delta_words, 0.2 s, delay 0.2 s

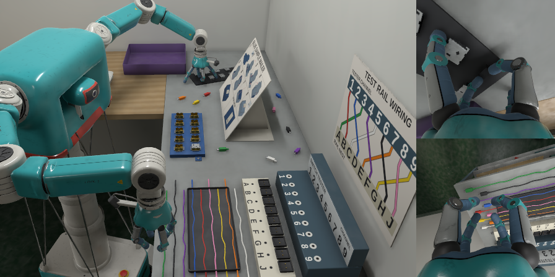R -112 703 581, -1 100 1, 83 0 56, 33, tips 0 -23 123, 22 0 123, 0 23 123, -23 0 123. L -24 856 1714, 1 100 0, 30 0 -95, 18, tips 0 15 110, 81 0 119, 0 -16 111, -81 0 120. Base. Camera 870, 1 58 82, 100 -2 0

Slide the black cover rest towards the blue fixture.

R right 0 open 1t500500500i500500500m500500500r501500500 L left 33 down 1 near 42 cw 1 close 15t500492495i495500502m500515491r502500501 B500500500
